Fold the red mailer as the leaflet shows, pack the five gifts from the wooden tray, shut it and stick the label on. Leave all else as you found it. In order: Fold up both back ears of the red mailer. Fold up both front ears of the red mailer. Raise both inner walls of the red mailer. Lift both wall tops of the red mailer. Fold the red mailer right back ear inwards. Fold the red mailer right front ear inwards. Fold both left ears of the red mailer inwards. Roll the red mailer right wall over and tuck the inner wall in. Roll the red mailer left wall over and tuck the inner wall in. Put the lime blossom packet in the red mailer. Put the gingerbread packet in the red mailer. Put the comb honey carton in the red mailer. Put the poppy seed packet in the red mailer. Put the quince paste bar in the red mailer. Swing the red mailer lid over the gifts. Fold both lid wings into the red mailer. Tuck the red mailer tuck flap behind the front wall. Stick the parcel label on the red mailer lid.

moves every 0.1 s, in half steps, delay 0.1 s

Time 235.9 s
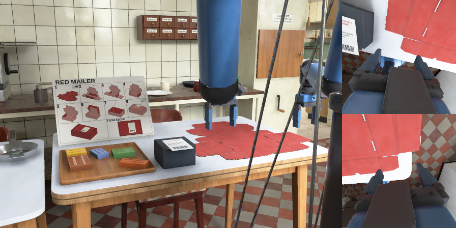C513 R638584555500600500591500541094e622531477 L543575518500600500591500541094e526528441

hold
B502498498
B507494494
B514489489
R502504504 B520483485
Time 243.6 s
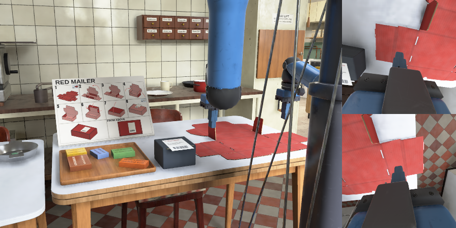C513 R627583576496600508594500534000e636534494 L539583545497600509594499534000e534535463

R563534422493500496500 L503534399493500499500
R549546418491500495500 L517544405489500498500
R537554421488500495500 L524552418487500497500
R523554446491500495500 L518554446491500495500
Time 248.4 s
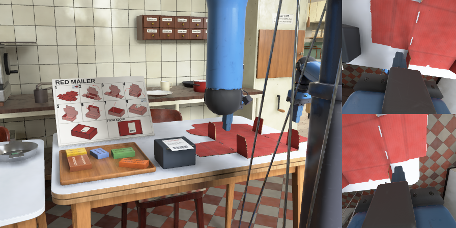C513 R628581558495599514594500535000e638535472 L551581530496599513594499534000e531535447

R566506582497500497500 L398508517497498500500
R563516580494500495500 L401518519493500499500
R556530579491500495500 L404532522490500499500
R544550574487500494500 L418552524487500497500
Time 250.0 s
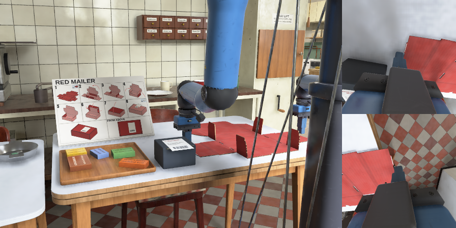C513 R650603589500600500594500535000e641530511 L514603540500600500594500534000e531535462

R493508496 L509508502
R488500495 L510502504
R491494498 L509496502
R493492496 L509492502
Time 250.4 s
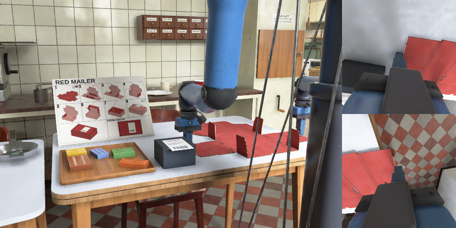C513 R649604589501600501594499535000e641530511 L515604541499600500594501535000e531535463

R493488496 L507486504
R491484495 L509482502
R490480494 L510476504
R488474492 L513470503
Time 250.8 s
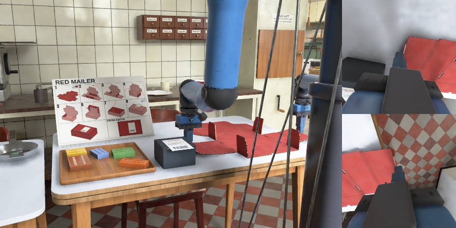C513 R648601589501600501594499535000e641530510 L516601541498600500594502535000e531535463

R480464490 L520462507
R471456488 L530456511
R459458483 L542456516
R448464478 L554462521
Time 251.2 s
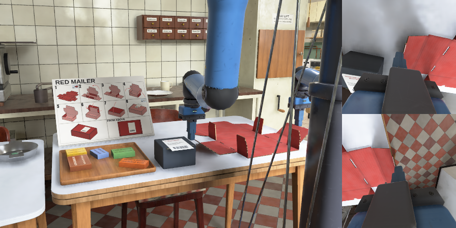C513 R644592588501600501594499535000e640531508 L520592542498600500594502535000e532535463

R437478474 L564476524
R433494473 L570492527
R436512476 L564508527
R442528478 L557522523
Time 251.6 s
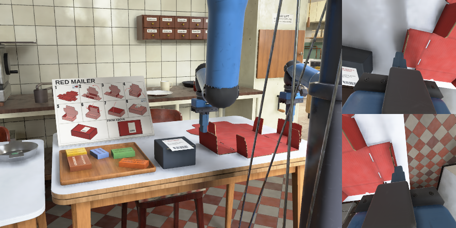C513 R633586583501600501594499534000e636532503 L531587546499600500594501534000e533535467

R456538483 L544532520
R470532489 L531530514
R484518494 L516518506
R498504499 L500504500
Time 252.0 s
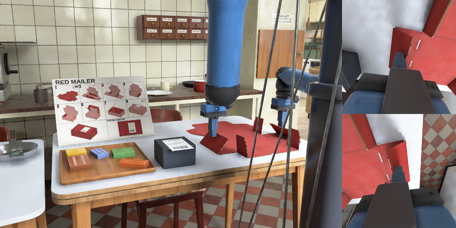C513 R623593580500600500594500535000e635533501 L542593550499600500594501534000e535534470

R525482508 L475482489
R548468518 L451468481
R565484526 L433484476
R570510527 L430510473
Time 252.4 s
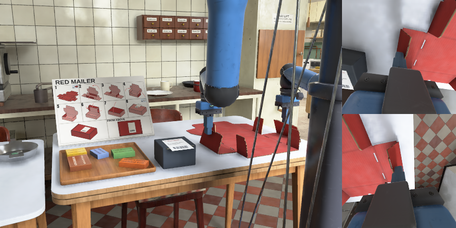C513 R630589582500600500594500535000e636533502 L534589548500600500594500534000e533535468

R542540516 L458540484
R507560504 L493560496
R485560492 L516558506
R471562488 L527560508
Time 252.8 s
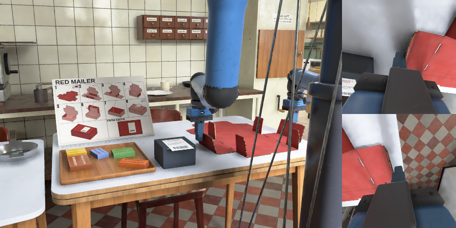C513 R637596585500600501594500535000e638532505 L528597545500600500594500534000e532535465

R471548493 L525534517
R479514497 L519512514
R485498492 L512496505
R491488492 L508488499
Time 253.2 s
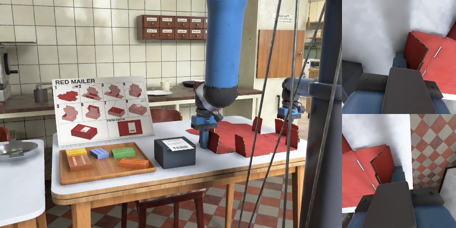C513 R632604584500600500594500535000e636532504 L532604547499600500594501534000e533535468

R491482492 L511482502
R487478494499500502500 L513476506
R483472495 L516468509
R478464491 L520462510
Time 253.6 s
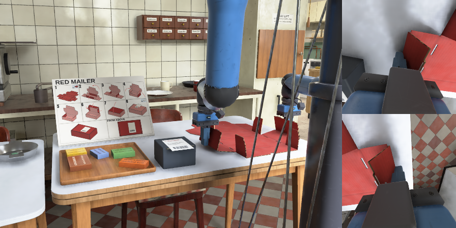C513 R631600583501600501594499534000e636533503 L533600547498600499594502534000e533535468

R471462488 L528458514
R465464485 L535460515
R459470483 L542466519
R459478483 L542476519
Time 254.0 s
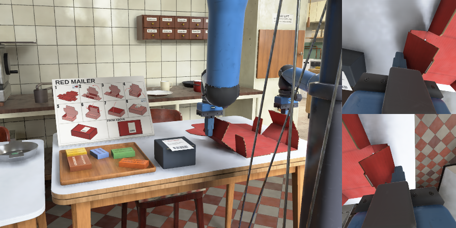C513 R626590581502600501594498534000e635533502 L538591549498600500594502534000e534534469

R467490487 L535488515
R483498493 L517496507
R517494507 L481494494
R549488519502500501500 L449488482501500498500
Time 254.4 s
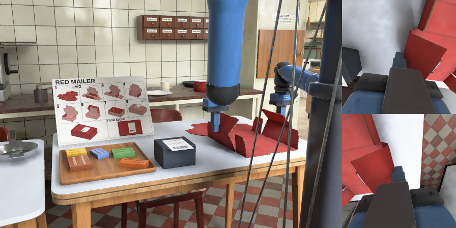C513 R621588579500600500594500535000e634533500 L543588551499600500594501534000e535534472

R562468523513500506500 L437468474513500503500
R558450519522500509500 L442452475522500509500
R536464510516500506500 L465464482516500506500
R511488502 L490488494506500502500
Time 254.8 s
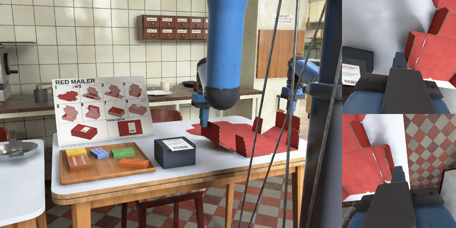C513 R634580583496599510594500535000e637534499 L530580546496599510594500534000e533535462

L499500502
R499502504
hold
hold
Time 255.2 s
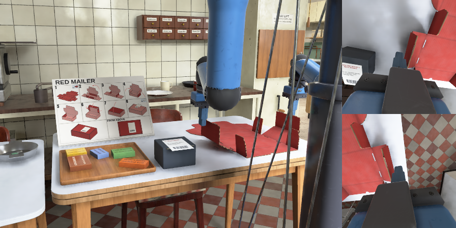C513 R634580584496599511594500535000e638534498 L530580546496599511594500534000e533535461

hold
hold
hold
hold
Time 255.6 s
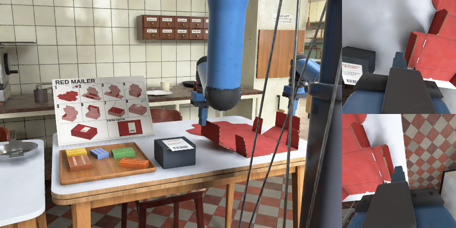C513 R634580584496599511594500535000e638534498 L530580546496599511594500534000e533535461

R506476500510486501540 L508474494510500504540
R510454501518470500540 L522448487517500507540
R498456506517456496540 L551450497517500507540
R481470515512448495540 L576464514514500505540
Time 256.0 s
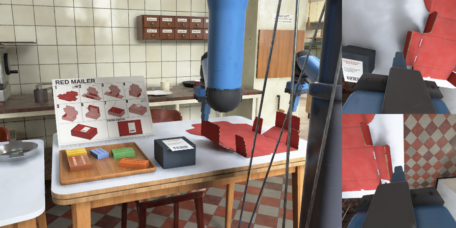C513 R635574584494598519587496549000e638534496 L533573545492598519594500535000e533536456

R468484528508444491540 L588482527507500501540
R458496535505444488540 L590498537500500500540
R453502536502444489540 L589510538497500500540
R453504533502444489540 L589516535497500497540
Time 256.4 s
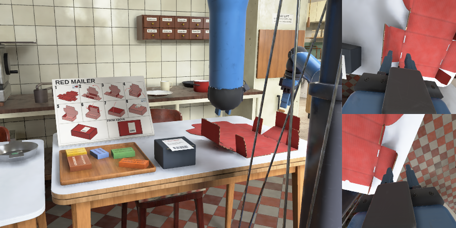C513 R629570589492597521562488577038e637533500 L550569549491597524594501535036e535535461

R451504529502446489530 L586528533495500496531
R449508525502446489500 L583540530493502496500
R449516522499444489500 L577552530490502494500
R450524517495444488500 L570560529490500494500
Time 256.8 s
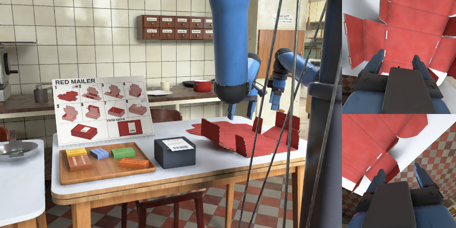C513 R616573597493598518518483597082e634531508 L572577557492598519594501534082e542533473

R448534510492444488500 L557572526491500495500
R448540502491448489500 L541578517493500496500
R456536499492458491500 L522568509
R469524496494470492500 L506550502
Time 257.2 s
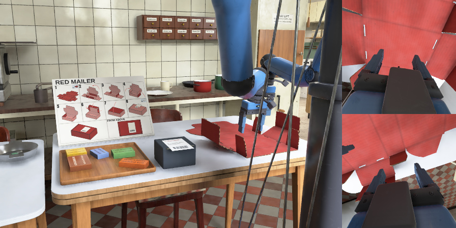C513 R605581599496599509476490596082e629528516 L583593562494599513594501534082e549529484

R484512497495484496500 L498528499
L498508499
L498502499
hold
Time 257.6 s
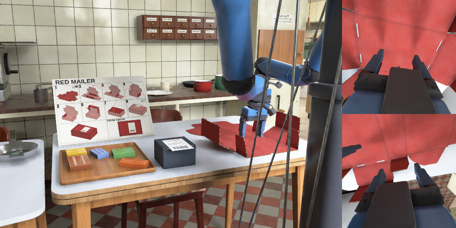C513 R602583599498600506465494594082e626526518 L584598562495599513594500534082e549529485

hold
hold
R500526503 L499516504
R499552504 L498532506
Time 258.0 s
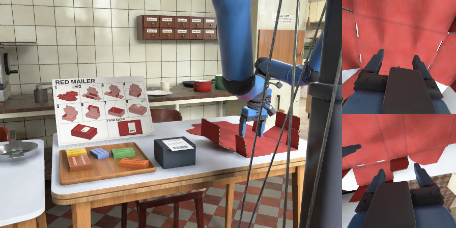C513 R602584599498600506466493594082e626526518 L584599562495599513594500534082e549529485

R502554501 L499534504
R504544495 L502528501
R506522487 L500522497
R507502483 L500522497
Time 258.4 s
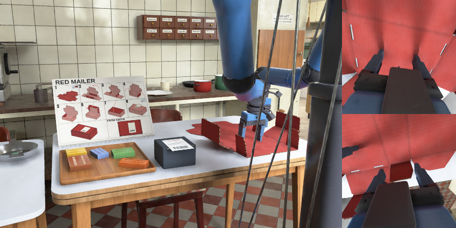C513 R602595598498600506466494594082e626526519 L583603563495599513594500534081e550528487

R507492483
R509488481
R511482475
R515480468
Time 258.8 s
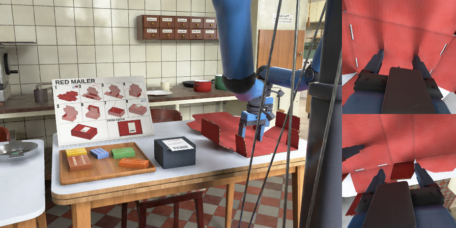C513 R603591595497600508465492593084e627528515 L583603563495599513594500534081e550527487

R517482459
R519484451
R522492445
R523500443
